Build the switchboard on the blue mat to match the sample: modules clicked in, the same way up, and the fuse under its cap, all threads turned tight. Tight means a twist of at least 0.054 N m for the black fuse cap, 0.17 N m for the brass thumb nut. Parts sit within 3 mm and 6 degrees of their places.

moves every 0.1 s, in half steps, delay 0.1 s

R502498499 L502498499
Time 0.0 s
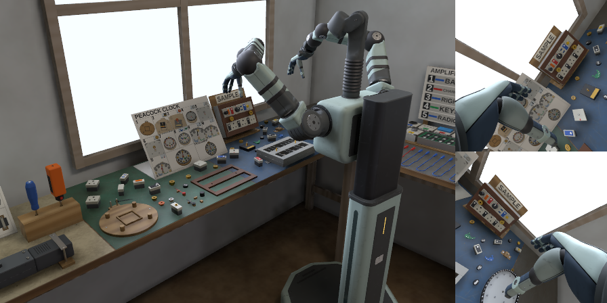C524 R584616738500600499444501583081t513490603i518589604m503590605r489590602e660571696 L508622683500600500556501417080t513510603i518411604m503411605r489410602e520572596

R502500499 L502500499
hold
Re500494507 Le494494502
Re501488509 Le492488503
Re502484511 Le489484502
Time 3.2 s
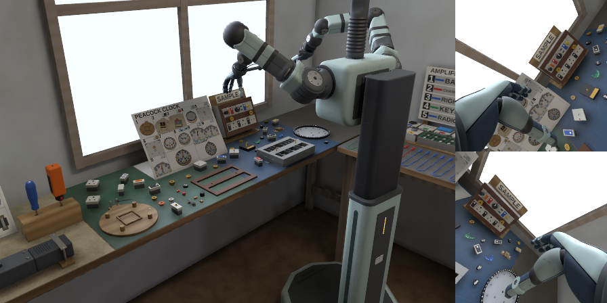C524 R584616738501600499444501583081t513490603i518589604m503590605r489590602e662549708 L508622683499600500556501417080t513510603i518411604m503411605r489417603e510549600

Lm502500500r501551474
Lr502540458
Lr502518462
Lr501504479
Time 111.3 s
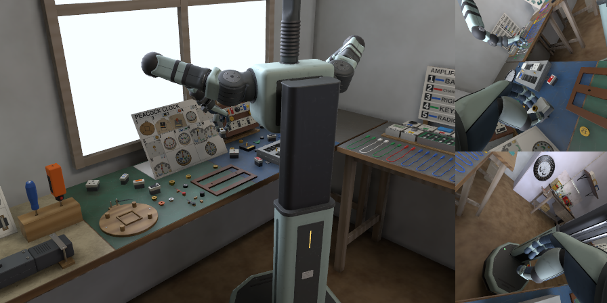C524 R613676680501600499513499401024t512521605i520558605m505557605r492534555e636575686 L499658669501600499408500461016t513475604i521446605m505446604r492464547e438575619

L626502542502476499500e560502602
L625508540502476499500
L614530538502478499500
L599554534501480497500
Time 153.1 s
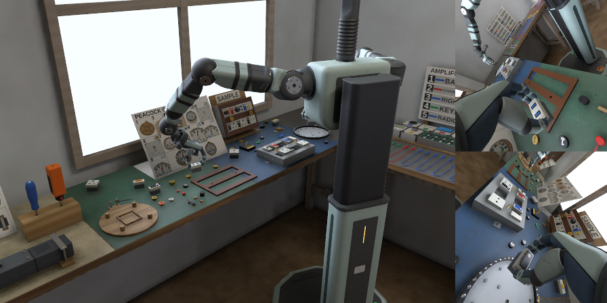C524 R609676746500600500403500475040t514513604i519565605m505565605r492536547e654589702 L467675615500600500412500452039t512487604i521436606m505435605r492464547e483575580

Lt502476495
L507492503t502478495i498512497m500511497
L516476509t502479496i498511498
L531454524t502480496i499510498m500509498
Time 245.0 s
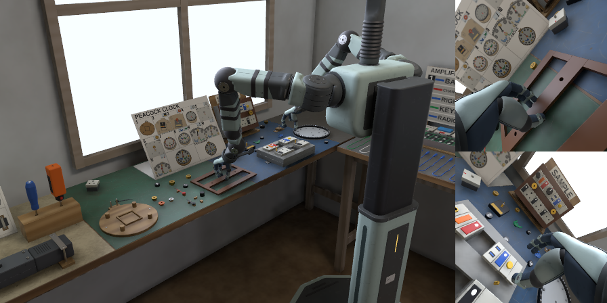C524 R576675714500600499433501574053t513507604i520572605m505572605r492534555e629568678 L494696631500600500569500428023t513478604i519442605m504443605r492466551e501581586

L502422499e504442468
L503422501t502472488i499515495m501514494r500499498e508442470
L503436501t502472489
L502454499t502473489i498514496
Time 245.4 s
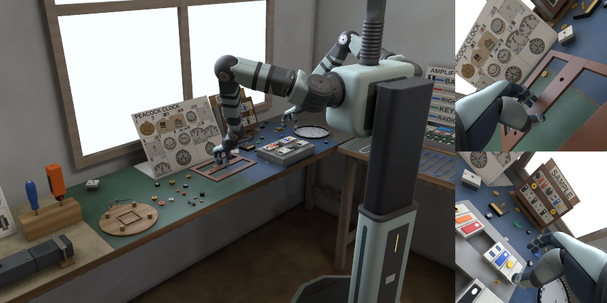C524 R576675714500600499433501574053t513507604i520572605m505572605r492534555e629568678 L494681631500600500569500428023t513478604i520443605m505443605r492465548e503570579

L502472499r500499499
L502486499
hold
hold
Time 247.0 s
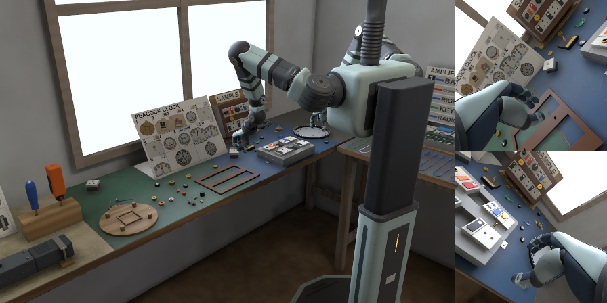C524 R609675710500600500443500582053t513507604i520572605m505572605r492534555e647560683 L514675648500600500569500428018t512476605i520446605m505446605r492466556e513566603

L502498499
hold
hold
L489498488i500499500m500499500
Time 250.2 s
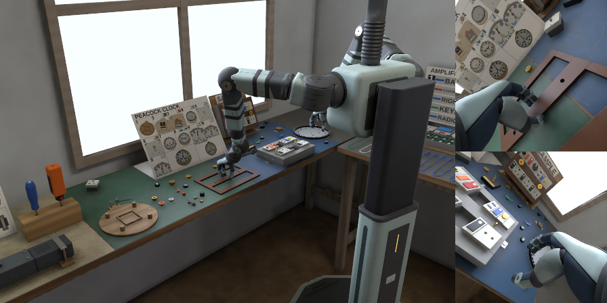C524 R610675711500600500443500582053t513507604i520572605m505572605r492534555e646561683 L497701635500600501570500429023t512478603i520442604m505442604r492466553e504586594

L499486496r500500498
L499468496r500500498
L502446499r500500498
L503430498
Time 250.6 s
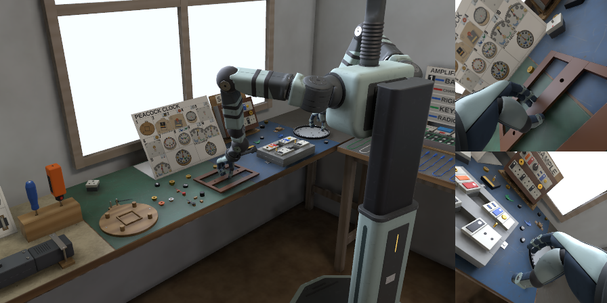C524 R609675711500600500443500582053t513507604i520572605m505572605r492534555e647560682 L497695634500600501570500429023t512478604i519442605m505442604r492466551e503581591

L503422498t504469487r500500498
L502422499
L502434499
L502454499t503469487r500499498
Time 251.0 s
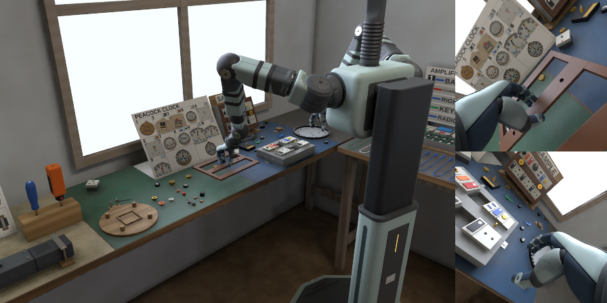C524 R610675711500600500443500582053t513507604i520572605m505572605r492534555e647560682 L497681634500600501570501429023t512478604i519442605m505442604r492466549e504569584

L502472499
hold
hold
Lr500499499
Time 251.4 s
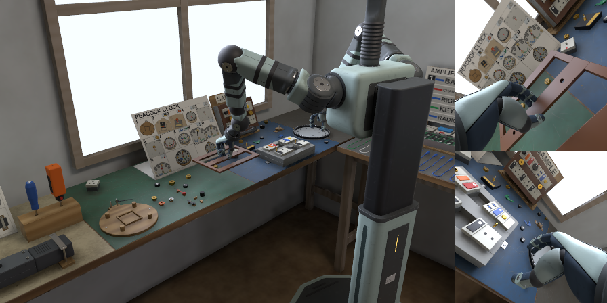C524 R609675711500600500443500582053t513507604i520572605m505572605r492534555e647560682 L497676634500600501570500429023t512478604i519442605m505442604r492465547e505566583

hold
R511498498 L507496503
R524500496500502500500 L516496509
R547500494500506500500 L529494521
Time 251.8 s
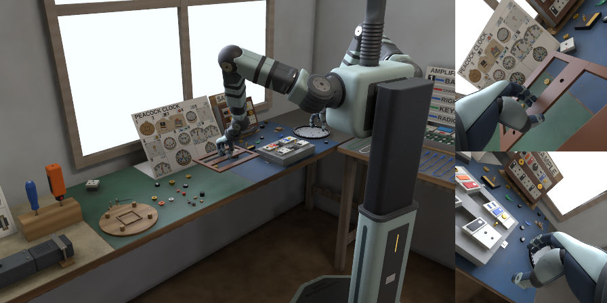C524 R611675710500600500444500583053t513507604i520572605m505572605r492534555e648560683 L498676635500600501570500429023t512478604i519442605m505442604r492464547e506566585

R574500490500508500500 L545494534500502500500e514500549
R591500488501510502500 L558492545e522500563
R596500487501510502500 L565494548e528502573
R582500489500508500500 L565496548
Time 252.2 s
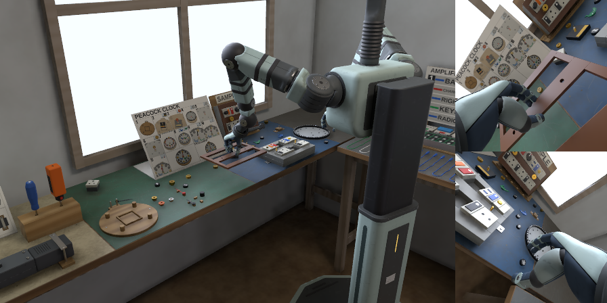C524 R631675708500600500450500587053t513507604i520572605m505572605r492534555e660559684 L510675645500600501570500428023t511478604i519442605m505442604r492464547e510565597

R558500492500506500500 L563498549
R533500494500504500500 L560498548500502500500
L560498548
L560498548
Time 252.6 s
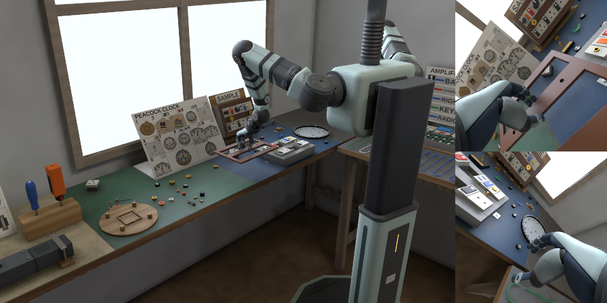C524 R637675707500600500452500588053t513507604i520572605m505572605r492534555e666559685 L522675655500600501569500428023t511478604i519442605m505442604r492464547e519566612

L562498547
L562498547
L562498547498502501500
L563498549
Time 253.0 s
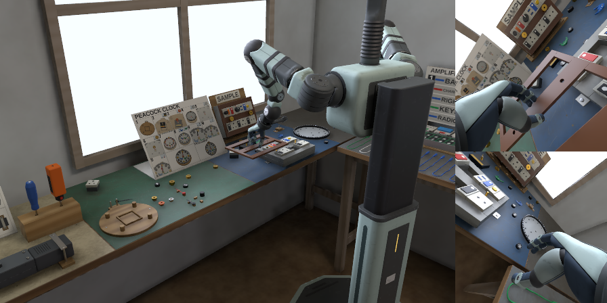C524 R637675707500600500452500588053t513507604i520572605m505572605r492534555e666559685 L535675665500600500569500427023t511478604i519442605m505442604r492464547e531568623

L562498547
L562498547
L560498548
L560498548502502499500
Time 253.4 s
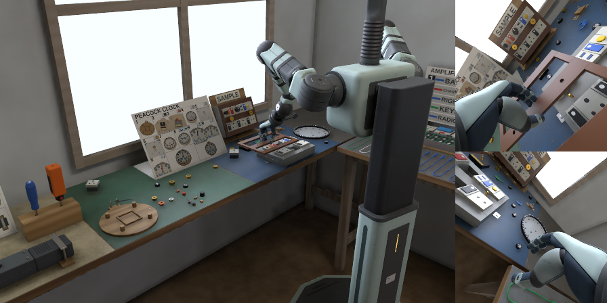C524 R637675707500600500452500588053t513507604i520572605m505572605r492534555e666559685 L548675676500600500569500427023t511478604i519442605m505442604r492464547e542570632

L562498547e543522524
L561502546
L557508543
L554516543
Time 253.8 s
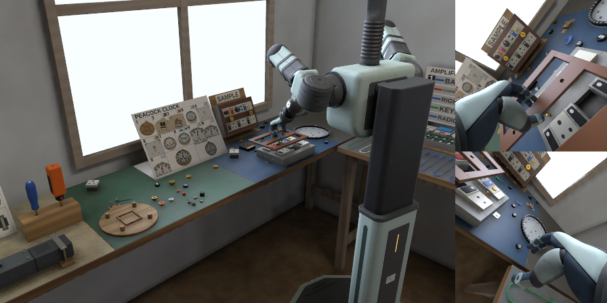C524 R637675707500600500452500588053t513507604i520572605m505572605r492534555e666559685 L561676687500600500568500427023t511478604i519442605m505442604r492464547e553575637

L553524541500502500500
L543524534e532548514
L529518521e516542509
L514510510e505528504
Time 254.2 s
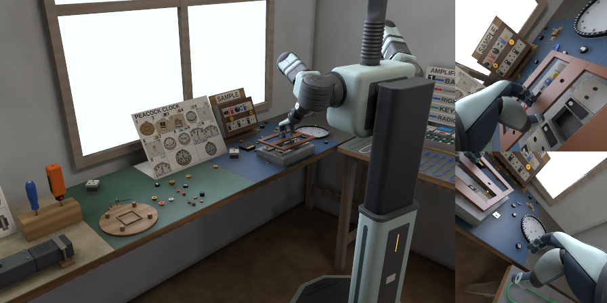C524 R637676707500600500452500588053t513507604i520572605m505572605r492534555e666559685 L570682694500600499568499426023t511478604i519442605m505442604r492464547e560584640

hold
hold
hold
hold
hold
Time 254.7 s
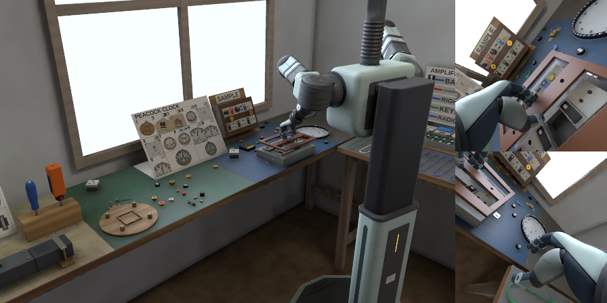C524 R637676707500600500452500588053t513507604i520572605m505572605r492534555e666559685 L571682695500600500567500426023t511478604i519442605m505442604r492464547e561586640

hold
R497498495 L495498496
hold
hold
hold
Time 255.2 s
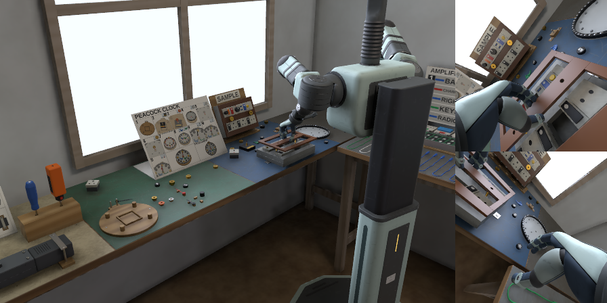C524 R636675707500600500452500588053t513507604i520572605m505572605r492534555e666559685 L570682695500600500567500426023t511478604i519442605m505442604r492464547e560585640

L498500497
L495502496502500499500
L492504496503500498500t503470487
L491508497503500498500
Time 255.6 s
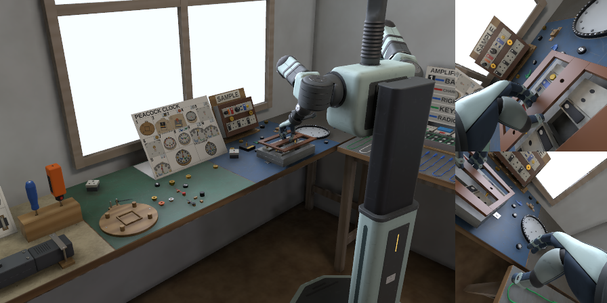C524 R636676707500600500452500588053t513507604i520572605m505572605r492534555e666559685 L569683695501600501567500426023t511478604i519442605m505442604r492464547e559586640

L493508497
L496504498
hold
L501498497
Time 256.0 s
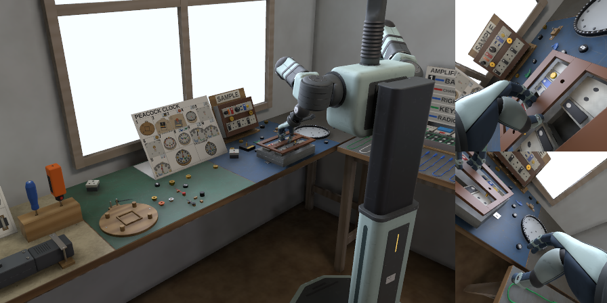C524 R636676707500600500452500588053t513507604i520572605m505572605r492534555e666559685 L568685695501600501567500426023t511478604i519442605m505442604r492464547e558587640

hold
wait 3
L499498496502498499500
hold
L498498497502498499500
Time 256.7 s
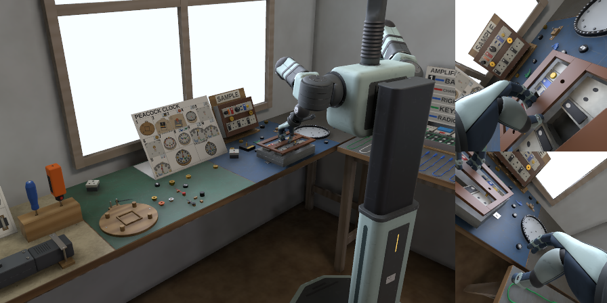C524 R636676707500600500452500588053t513507604i520572605m505572605r492534555e666559685 L568685695502600502568500427023t511478604i519442605m505442604r492464547e558587640

L499496498500498500500
hold
hold
hold
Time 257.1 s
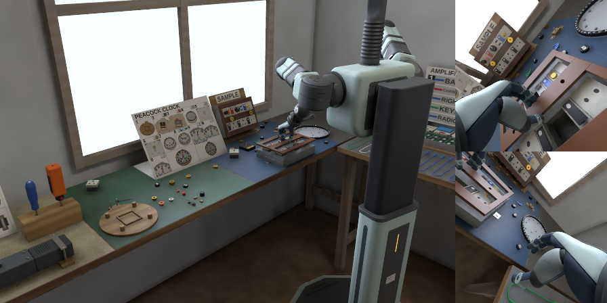C524 R636676707500600500452500588053t513507604i520572605m505572605r492534555e666559685 L568685695502600502569500427023t511478604i519442605m505442604r492464547e558587640

L499500496
L499502496
L501506497
L499510498
L501512497
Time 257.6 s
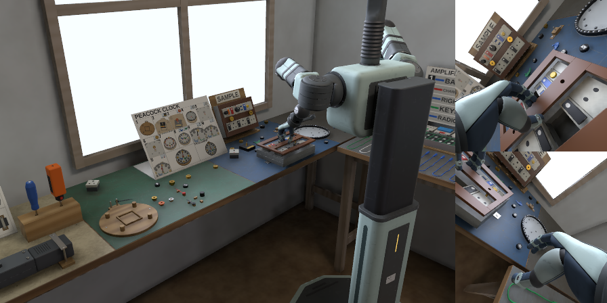C524 R636675707500600500452500588053t513507604i520572605m505572605r492534555e666559685 L568686695502600502569500427023t511478604i519442605m505442604r492464547e559588640

L501514497
L499514498
Re498504501 L498512497e494522499
L499508496e489520498
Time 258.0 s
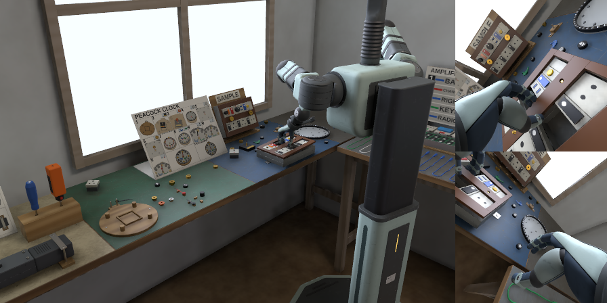C524 R636675707500600500452500588053t513507604i520572605m505572605r492534555e666559685 L568689695502600502569500427023t511478604i519442605m505442604r492464547e559592640

L501506497e492518498
L501502497
hold
hold
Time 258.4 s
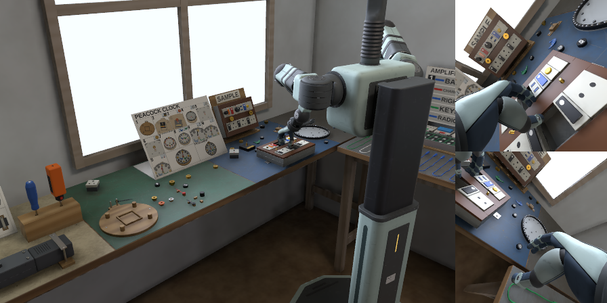C524 R636675707500600500452500588053t513507604i520572605m505572605r492534555e666559685 L568690695502600502569500427023t511478604i519442605m505442604r492464547e558594640

hold
Lt502484495i500508498m500508497
Lt500501500i500501500m500501500
Li500499500m500499500
L501500497
Lt500499500i500499500m500499500
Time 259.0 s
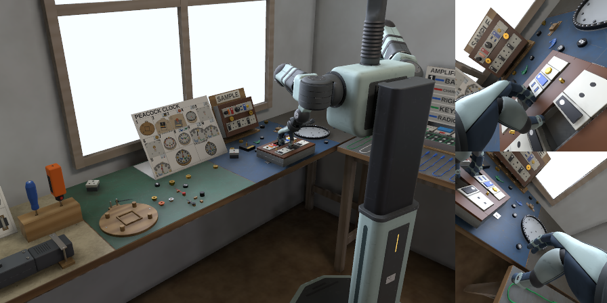C524 R636675707500600500452500588053t513507604i520572605m505572605r492534555e666559685 L568690695502600502569500427027t511480604i519441605m505440604r492464547e558593640

Lt500500499i500499500m500499500
Lt500503500i500495500m500496500
Lt500504500i500495500m500496500
Lt500503500i500495500m500498500
Lt500501500i500496500
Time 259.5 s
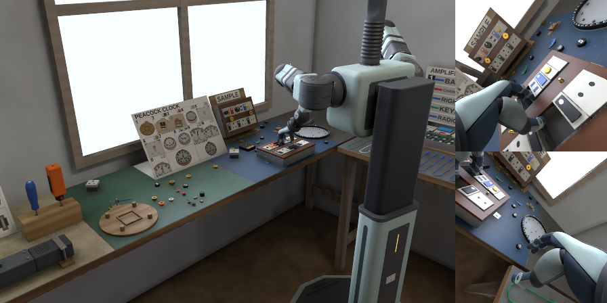C524 R636676707500600500452500588053t513507604i520572605m505572605r492534555e666559685 L569691695502600502569500427034t511483604i519436605m505436604r492464547e558594640

L499490498m500502500
L498478497
L495462486
L490444468500502500500i500501500r500500501
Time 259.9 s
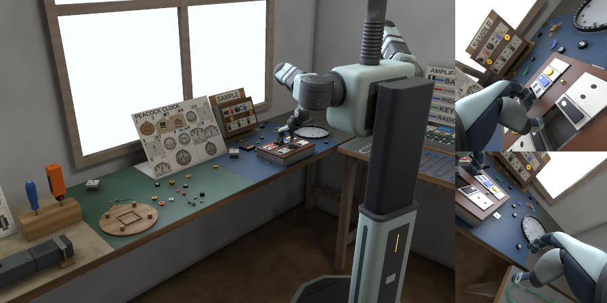C524 R636676707500600500452500588053t513507604i520572605m505572605r492534555e666559685 L568685693502600502569500427035t511484604i519434605m505438604r492464547e556590640

L481438440500506500500t501502500i501502500m500499500r500501504
L470446411498510501500t502502501i501503501m500499501r500502505
L460464389498514501500r500502506
L453482382498516501500m500499500r500501505
